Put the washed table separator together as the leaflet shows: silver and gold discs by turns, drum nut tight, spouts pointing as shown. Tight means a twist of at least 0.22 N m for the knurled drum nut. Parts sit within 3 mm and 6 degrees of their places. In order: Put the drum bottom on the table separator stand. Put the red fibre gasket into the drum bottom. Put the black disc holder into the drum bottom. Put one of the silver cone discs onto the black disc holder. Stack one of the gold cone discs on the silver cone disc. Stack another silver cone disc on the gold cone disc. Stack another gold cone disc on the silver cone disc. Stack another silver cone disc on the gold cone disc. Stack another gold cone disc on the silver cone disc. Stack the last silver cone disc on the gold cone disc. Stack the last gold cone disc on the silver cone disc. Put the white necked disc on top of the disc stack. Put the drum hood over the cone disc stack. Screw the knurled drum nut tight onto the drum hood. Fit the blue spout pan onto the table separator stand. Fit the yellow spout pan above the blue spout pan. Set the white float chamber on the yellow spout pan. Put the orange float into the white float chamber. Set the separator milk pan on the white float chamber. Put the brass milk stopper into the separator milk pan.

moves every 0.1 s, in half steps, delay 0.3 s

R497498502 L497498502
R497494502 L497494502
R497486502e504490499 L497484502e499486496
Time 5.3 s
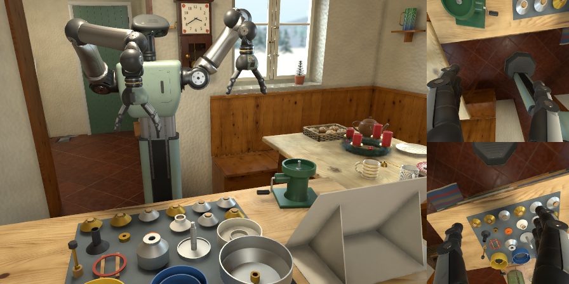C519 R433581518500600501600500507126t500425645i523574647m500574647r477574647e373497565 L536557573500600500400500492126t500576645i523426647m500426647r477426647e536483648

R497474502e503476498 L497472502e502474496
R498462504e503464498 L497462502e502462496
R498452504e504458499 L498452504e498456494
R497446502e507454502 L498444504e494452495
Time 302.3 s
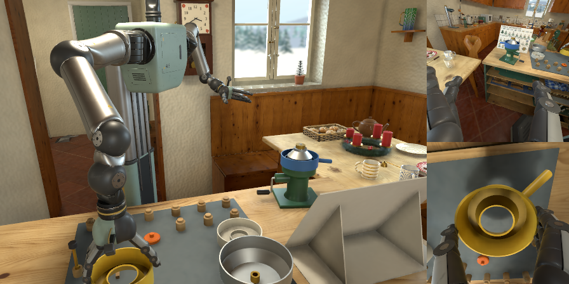C519 R448631398500600500403500477126t500419642i523569647m500575646r477570647e413517449 L533586670549526417414499449126t500574645i523397629m500427647r477398629e469493731

R569464570502538499500
R571464569502538499500
R569466566501538502500
R569468566501538502500
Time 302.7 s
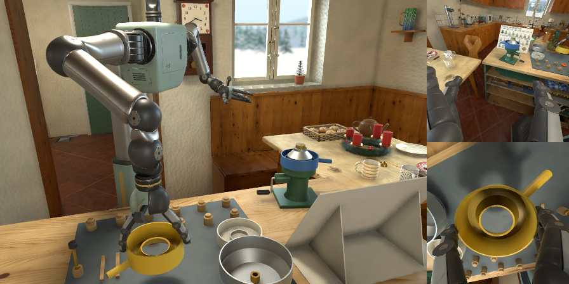C519 R465623414500600500400500504126t500419642i523569647m500575646r477571647e411515450 L533586670549526417414499449126t500574645i523397629m500427647r477398629e469493731

R565468564502536499500
R563468562502538499500t500524509r500485504
R562468563500538500500
R561468562500538500500
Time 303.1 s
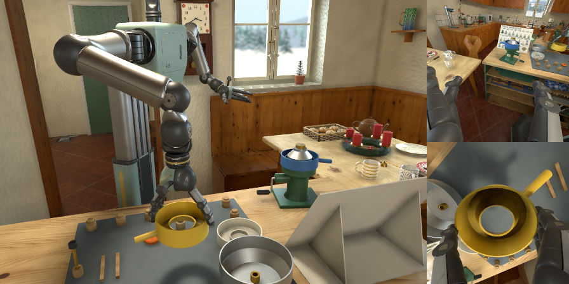C519 R481616428500600500405500532126t500419642i523569647m500575646r477571647e417514449 L533586670549526417414499449126t500574645i523397629m500427647r477398629e469493731

R561468559500538500500e553486500
R562470561500538500500e560484502
R562470561500538500500e562478505
R559470560502536499500e564466511
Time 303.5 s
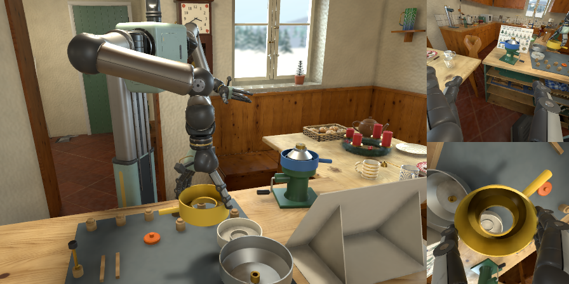C519 R493611441500600500416500555126t500418642i523569647m500575646r477570647e426514448 L533586670549526417414499449126t500574645i523397629m500427647r477398629e469493731

R561468559502536499500e567458514
R561468559500538500500e569464517
R562470561500538500500e573466522
R561472559502538499500e567470524
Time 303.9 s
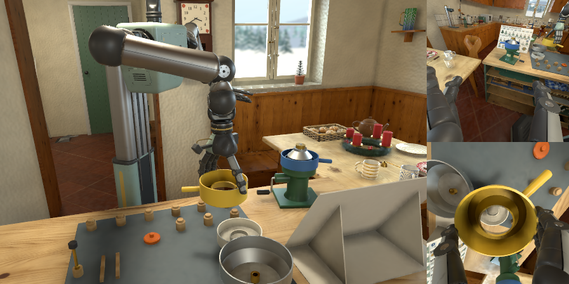C519 R507605454500600500436500576126t500418642i523569647m500575646r477570647e439508450 L533586670549526417414499449126t500574645i523397629m500427647r477398629e468493731

R562472561502538499500e569470530
R562470561500538500500e570472535
R561470562500538500500t500524508m500487504e572470540
R562472563500536500500e570472545
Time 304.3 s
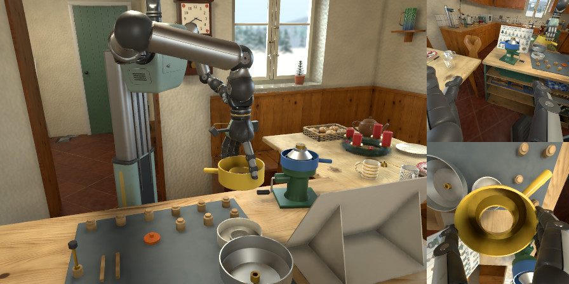C519 R523598468501600500463500593126t500418642i523569647m500575646r477570647e454501454 L533586670549526417414499449126t500574645i523397629m500427647r477398629e468493731

R563472562499536498500e570484547
R565472564500538497500e568486551
R566474565502538499500e568476561
R570474567500538500500e571484569
